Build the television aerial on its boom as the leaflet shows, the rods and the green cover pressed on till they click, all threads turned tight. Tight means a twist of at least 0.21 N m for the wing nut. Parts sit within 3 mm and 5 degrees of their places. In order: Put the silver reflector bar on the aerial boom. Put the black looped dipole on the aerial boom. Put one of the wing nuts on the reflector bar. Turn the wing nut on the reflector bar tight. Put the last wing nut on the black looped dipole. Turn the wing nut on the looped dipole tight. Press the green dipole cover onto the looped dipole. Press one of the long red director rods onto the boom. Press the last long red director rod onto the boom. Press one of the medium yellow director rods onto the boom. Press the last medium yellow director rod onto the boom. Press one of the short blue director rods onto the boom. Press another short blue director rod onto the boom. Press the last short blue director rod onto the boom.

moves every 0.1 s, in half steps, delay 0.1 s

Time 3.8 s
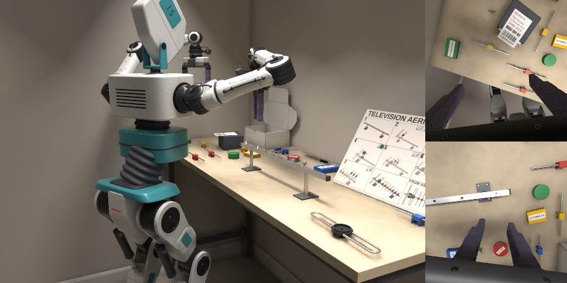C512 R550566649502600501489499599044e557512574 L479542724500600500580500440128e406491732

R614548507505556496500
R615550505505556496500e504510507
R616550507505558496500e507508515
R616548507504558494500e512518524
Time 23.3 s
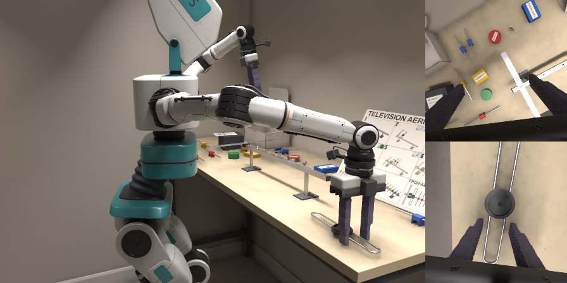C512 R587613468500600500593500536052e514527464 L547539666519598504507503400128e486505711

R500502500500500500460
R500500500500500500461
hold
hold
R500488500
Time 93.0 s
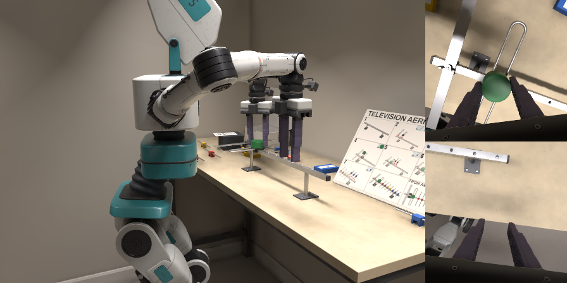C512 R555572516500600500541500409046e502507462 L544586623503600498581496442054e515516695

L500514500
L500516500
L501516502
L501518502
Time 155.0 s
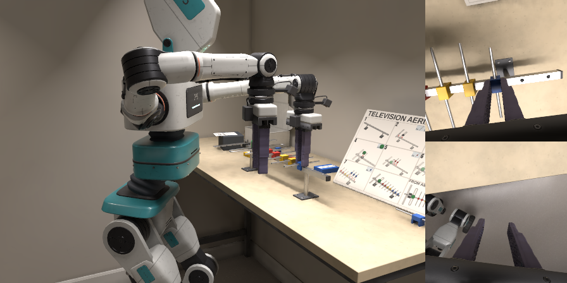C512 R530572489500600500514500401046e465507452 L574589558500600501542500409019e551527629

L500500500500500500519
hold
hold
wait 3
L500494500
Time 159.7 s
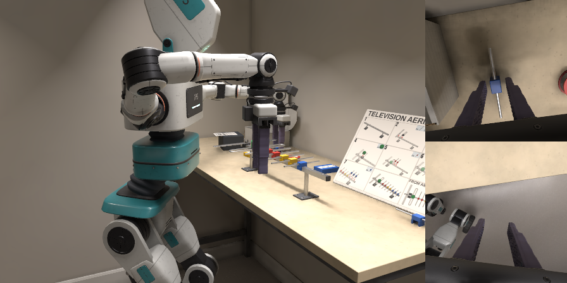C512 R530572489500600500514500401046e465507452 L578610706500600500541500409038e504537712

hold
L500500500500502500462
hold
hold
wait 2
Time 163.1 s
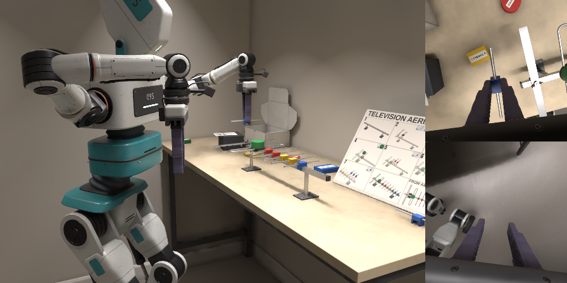C512 R477572490500600500500500400046e407507463 L537569673501600500527500404019e482532714

B523500473
R499502498 L503500497 B532499458
B540498446
L503500495 B547497438
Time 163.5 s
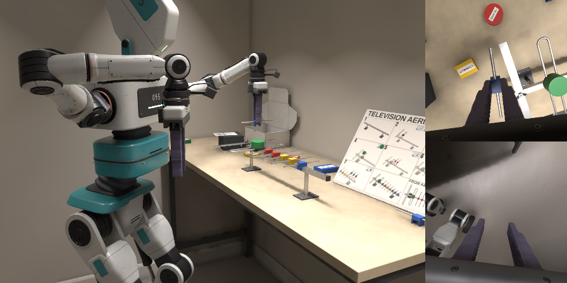C512 R478572482500600500492500400046e406507460 L551569660500600500519500402019e499532705

R499500498 B552497431
R499500498 B555496427
B556496426
B555496429
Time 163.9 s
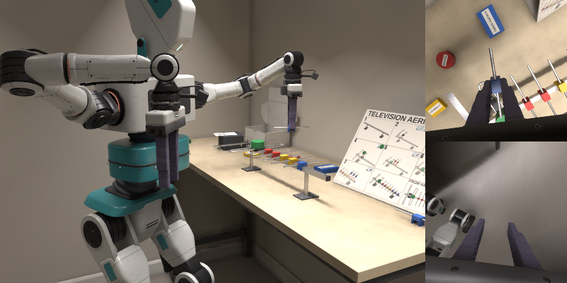C512 R473572461500600500472500404046e398507454 L581569619500600500499500400019e540532675

B551497434
B545497441
B537498450
L499498503 B528499462
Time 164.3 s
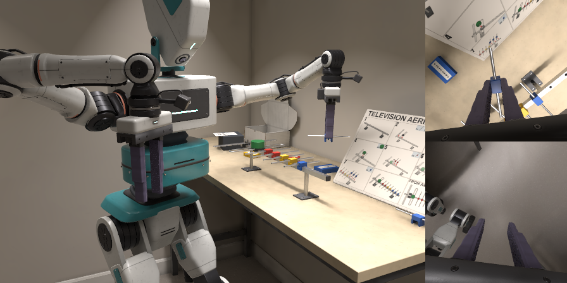C512 R465573440500600500453500412046e390507449 L603569574500600500479500402019e574532637

B518500476
R501498502 L499500504 B508500489
R501498502 L497500505
L499498504
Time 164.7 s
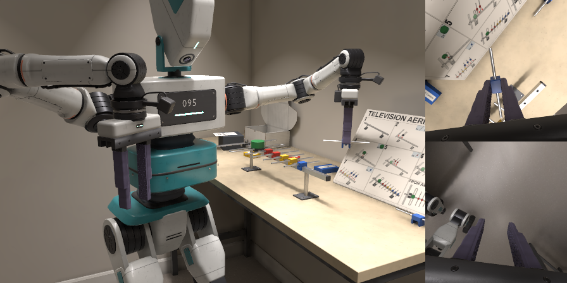C512 R460573433500600501446500416046e386507448 L609569555500600501471501404019e585532620

hold
hold
hold
hold
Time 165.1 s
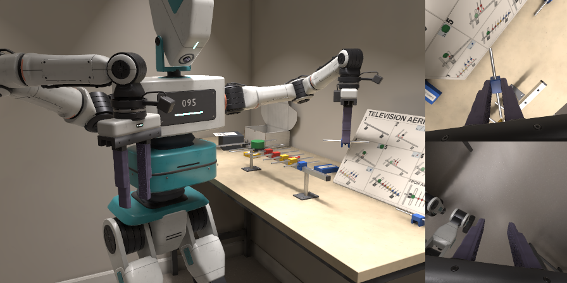C512 R460572433500600500446500416046e387507448 L608569556500600500471500404019e584532621

L486504496500490500500
L467508490500478500500
L448512481500464500500
L433516475500452500500
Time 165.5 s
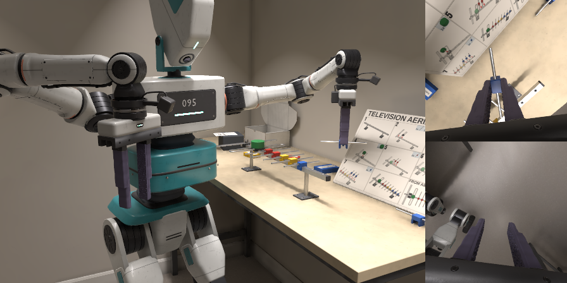C512 R460572433500600500446500416046e387507448 L605570555500600500478500402019e584532621

L424520474499448503500
L424522474499448503500
L427530475499448503500
L432540478499452503500
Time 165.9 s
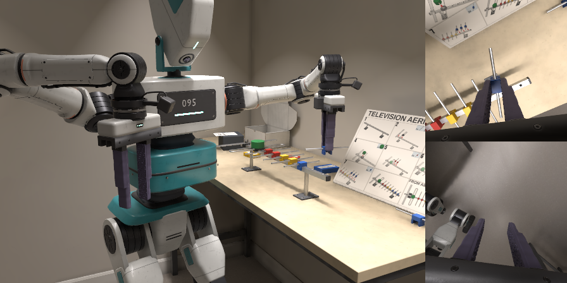C512 R460572433500600500446500416046e387507448 L590574549501600500516500401019e585532620

L453542484499466503500
L476538491501482502500
L491524497
hold
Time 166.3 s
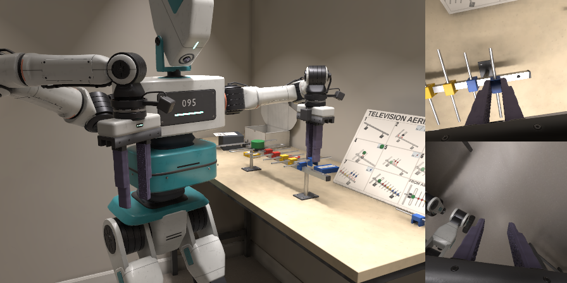C512 R460572433500600500446500416046e387507448 L579583546500600500541500409019e586533618

hold
hold
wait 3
L501500502
hold
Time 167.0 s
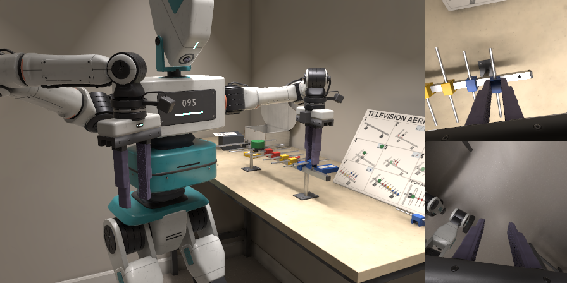C512 R460572433500600500446500416046e387507448 L579584546500600500541501409019e586533619

hold
hold
L500502500
L502506499497500499500
L502510499
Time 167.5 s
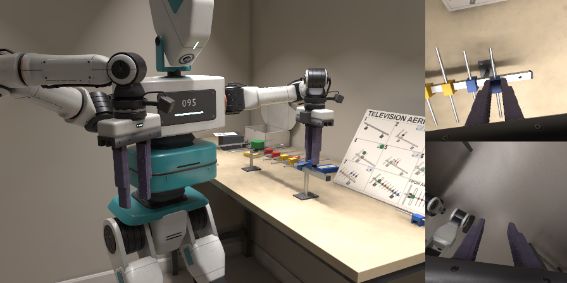C512 R460572433500600500446500416046e387507448 L579584546500600500541500409019e586533619

L501512502
L500512500
L500510500
L500510500
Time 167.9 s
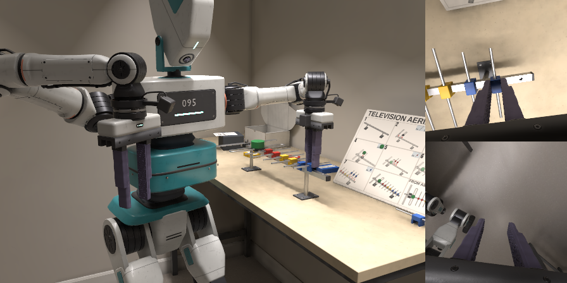C512 R460572433500600500446500416046e387507448 L579587546500600499541499409019e585534620

L500512500
L500512500
L500512500
L500516500
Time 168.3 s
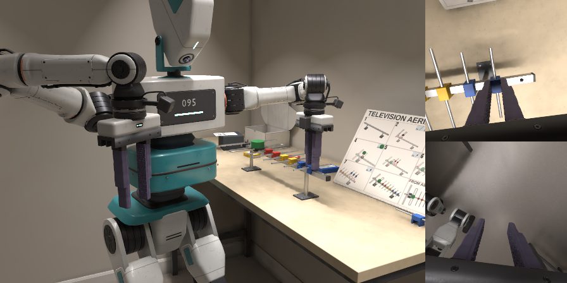C512 R460572433500600500446500416046e387507448 L579588546501600499541499409019e585534620

L500520500
L500524500
L502502499
L500502500
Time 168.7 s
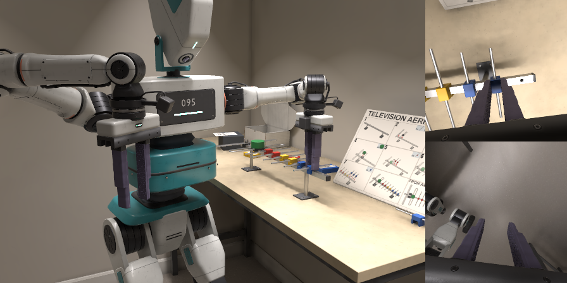C512 R460572433500600500446500416046e387507448 L579588546501600499541499409019e585534621

hold
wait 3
L500502500499500498519
hold
L498502501498498501500
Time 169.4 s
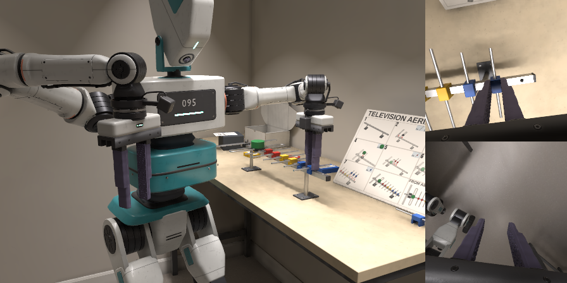C512 R460572433500600500446500416046e387507448 L579588546500600500541500409019e585534620

hold
L500500500499500498500
hold
hold
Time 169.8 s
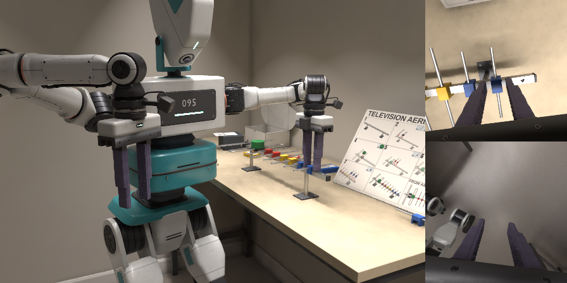C512 R460572433500600500446500416046e387507448 L579589546500600499542499409038e585534621

L502486499
L503464497500502500500
L523452480500516500500
L549458457497538499500
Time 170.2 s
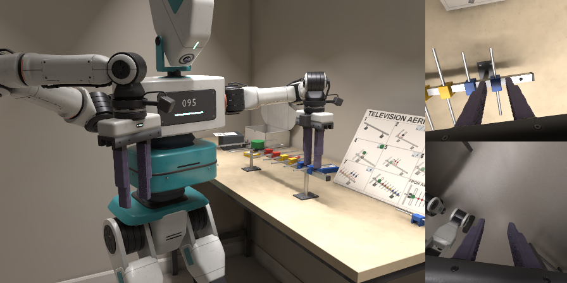C512 R460572433500600500446500416046e387507448 L580585546501600499541499409038e585533620

L572480437495554497500
L584506429496564495500
L589524425496568495500
L591530422496568493500e517500436
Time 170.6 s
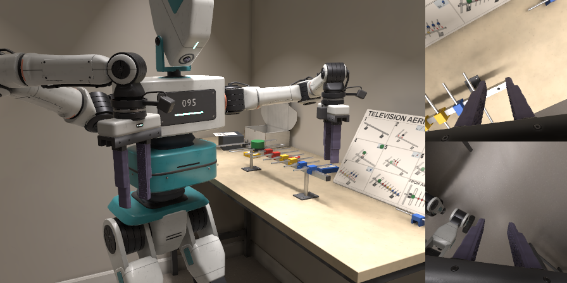C512 R460572433500600500446500416046e387507448 L594580534501600496505496400038e590532609

L591532422495566491500e515498434
L591530422495566491500
L591532424497568490500
L591532424496568489500
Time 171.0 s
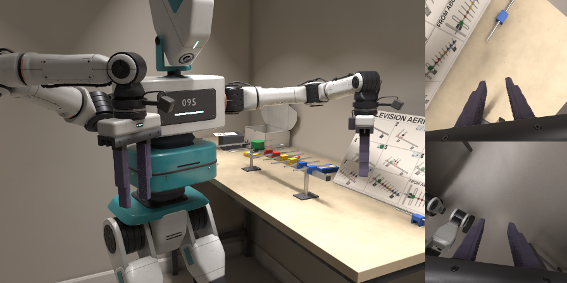C512 R460572433500600500446500416046e387506448 L613586517502600493456494410038e593533593

L591534422494566487500
L591534422496566487500
L576538437498556488500
L553538456497538490500
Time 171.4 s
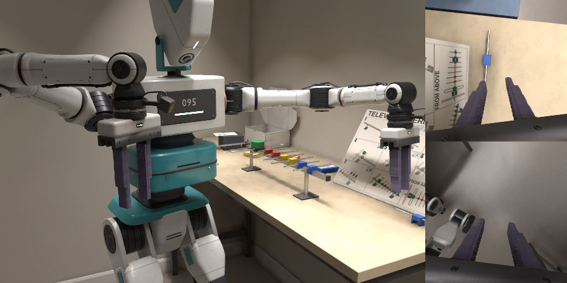C512 R460572433500600500446500416046e387506448 L632593501503599489418496444038e593535573

L530526476498520492500
L514512491
hold
hold
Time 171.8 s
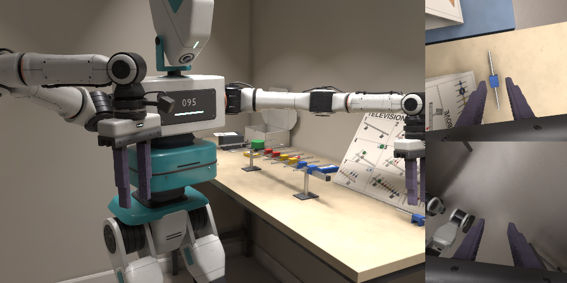C512 R460572433500600500446500416046e387506448 L639599494505599487408499460038e590537562

hold
L503510503500500500500
L504524505
L503538503e501510502
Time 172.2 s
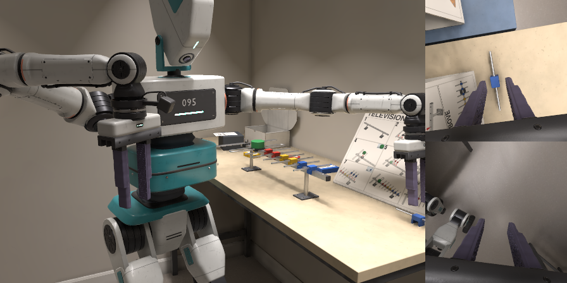C512 R460572433500600500446500416046e387506448 L640600495505599487408500460038e591537563

L503544501
L503540501
L500530500
L500516500
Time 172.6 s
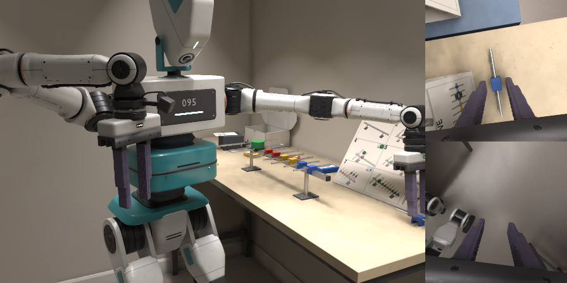C512 R460572433500600500446500416046e387507448 L640608495505599487408500460038e590540563

hold
hold
hold
L500498500500500500462
hold
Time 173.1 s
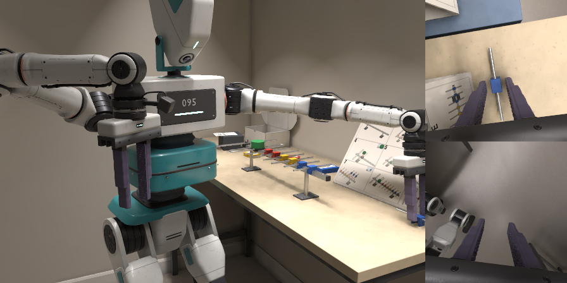C512 R460572433500600500446500416046e387507448 L640610495505599487408500460038e590541563

hold
hold
hold
hold
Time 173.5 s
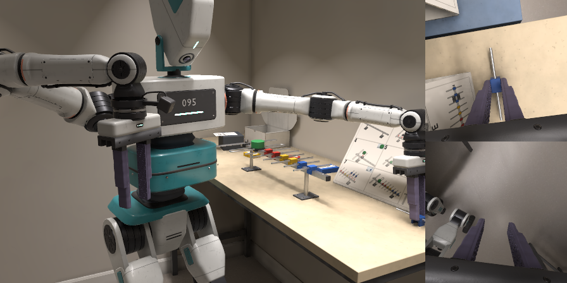C512 R460572433500600500446500416046e387507448 L640610495505599487408500460019e590541563

L500488500
L498464501500502500500
L486440509502512499500
L464422526504530499500
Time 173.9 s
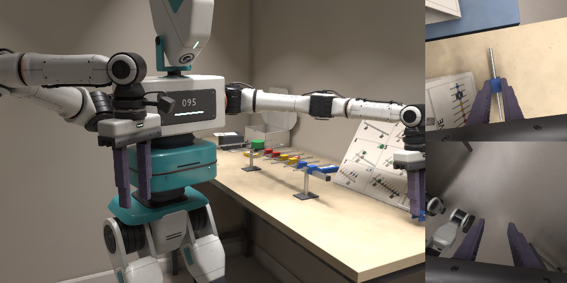C512 R460572433500600500446500416046e387507448 L640605495505599487408500462019e591540563

L440424542504546501500
L423444554504560501500e511478585
L414460559505568503500e507484580
L412466560505570503500e501492575
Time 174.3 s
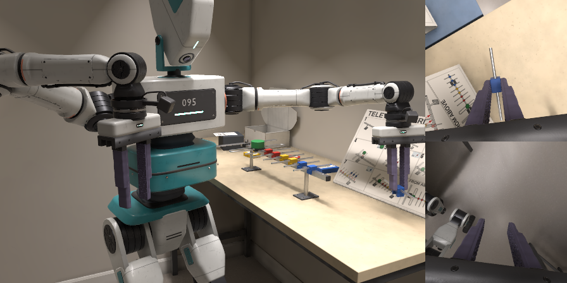C512 R460572433500600500446500416046e387506448 L627591505503599488400503498019e593534578

L412466560503570503500e497496570
L410466561504570505500e494494565
L411468562502570506500e492492559
L412468560502570506500
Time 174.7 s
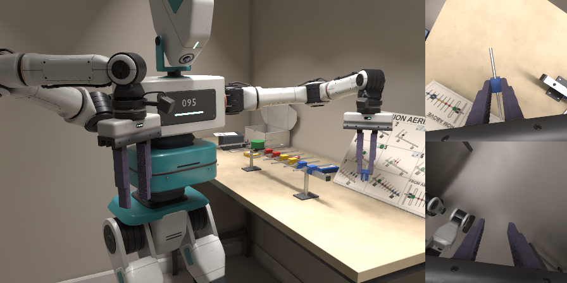C512 R460573433500600500446500416046e387507448 L608583518496599490412501548019e593533594

L412474560499570504500
L412486560497570505500
L426504551497560505500
L452526532499540504500
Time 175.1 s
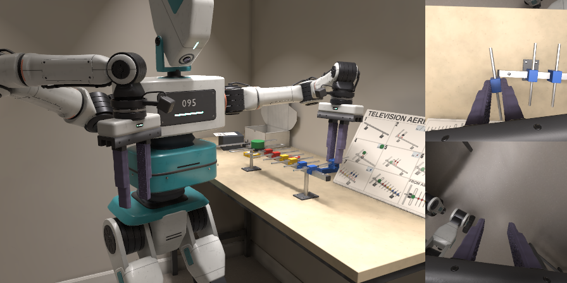C512 R460572433500600500446500416046e387507448 L589579531490599492447501585019e590532607

L474532517501520504500
L489520506
hold
hold
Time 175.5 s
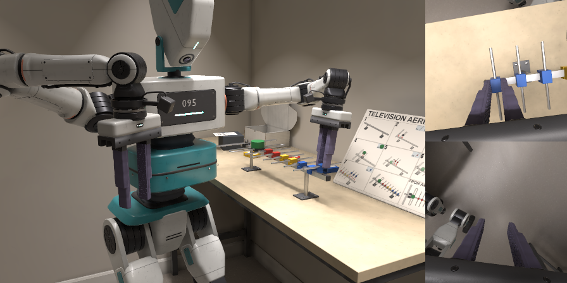C512 R460572433500600500446500416046e387507448 L584583534488599494459500591019e589534611

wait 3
L501504502498502501500
L503508503
L503510501
L500512500
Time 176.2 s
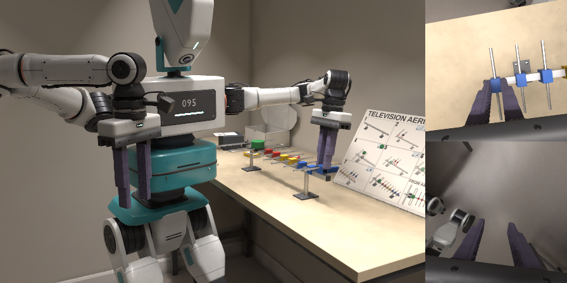C512 R460572433500600500446500416046e387507448 L585585534487599493460501591019e589534612

L498512501
L500510500
L500510500
L500512500
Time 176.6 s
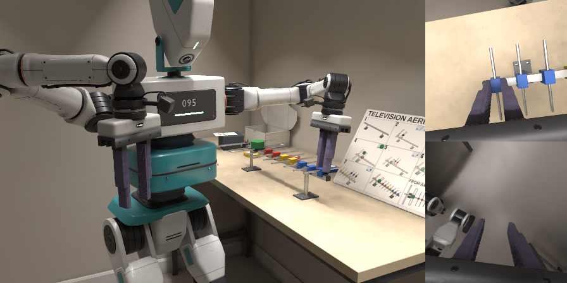C512 R460572433500600500446500416046e387507448 L584587534487599493460501591019e588535612

L500512500
L500514500
L500518500
L500522500
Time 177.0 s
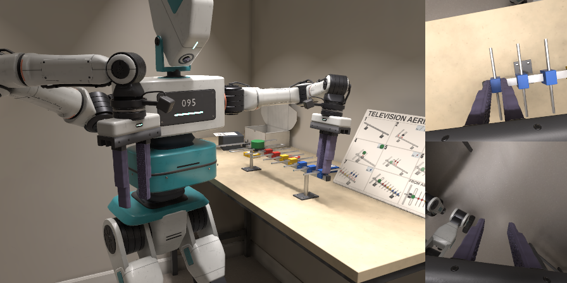C512 R460572433500600500446500416046e387507448 L585588534488599493460501591019e588535613

L500526500
L502502499
L500502500
hold
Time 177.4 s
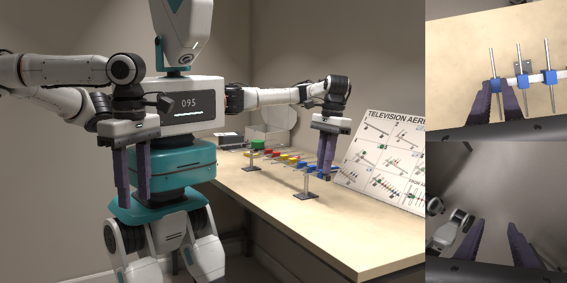C512 R460573433500600500446500416046e387507448 L585588534487599494460500591019e588535612

hold
hold
hold
L500502500499500498515
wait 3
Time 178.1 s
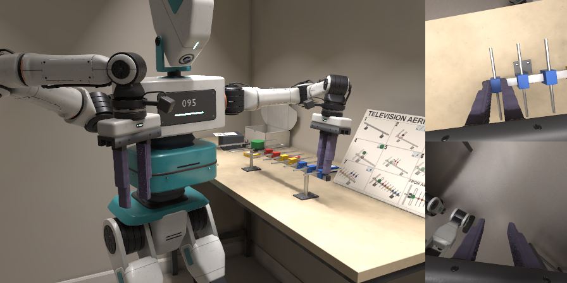C512 R460572433500600500446500416046e387507448 L585588534487599494460501591019e588535612

hold
hold
L500496500
L500478500
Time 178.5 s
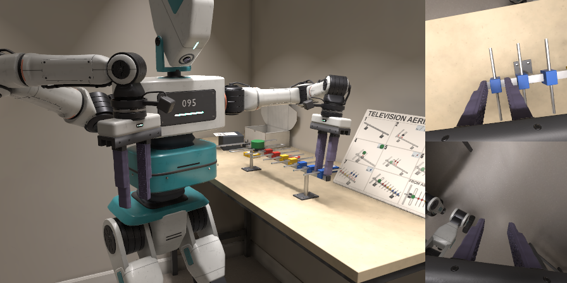C512 R460572433500600500446500416046e387507448 L584588534488599494460501591034e588535612

L496454501
L484424503
L466402505
L444400510
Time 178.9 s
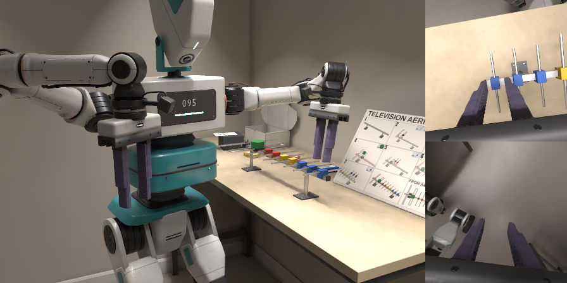C512 R460572433500600500446500416046e387507448 L582576535488599493459501591034e589533611

L431408514
L439428513501500502500
L454452508e502478487
L474476504
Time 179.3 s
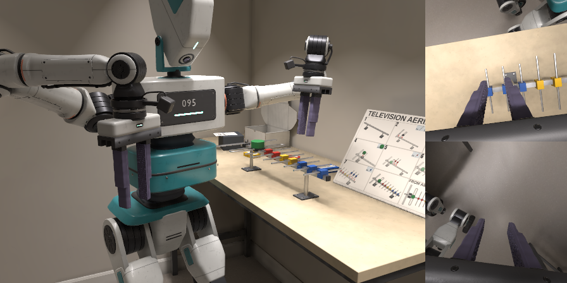C512 R460572433500600500446500416046e387507448 L569558537489599493459502591034e590528607

hold
hold
hold
L500500500
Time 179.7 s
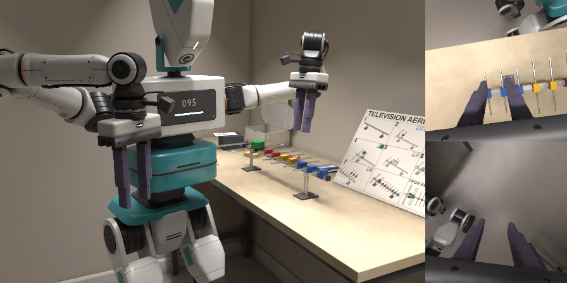C512 R460572433500600500446500416046e387507448 L567556538488599493459501591034e590526606

hold
L499500498
hold
hold
hold
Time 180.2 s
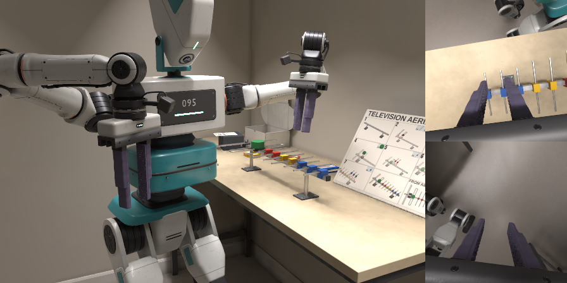C512 R460572433500600500446500416046e387507448 L567556537488599493459501591034e590526606

hold
hold
hold
hold
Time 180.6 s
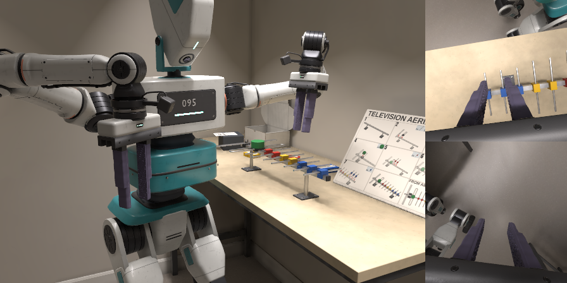C512 R460572433500600500446500416046e387507448 L567556537488599493459501591034e590526606

hold
hold
hold
hold
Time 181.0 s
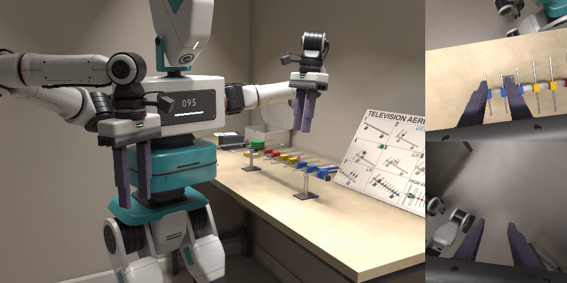C512 R460572433500600500446500416046e387507448 L567556537488599493459501591034e590526606

done
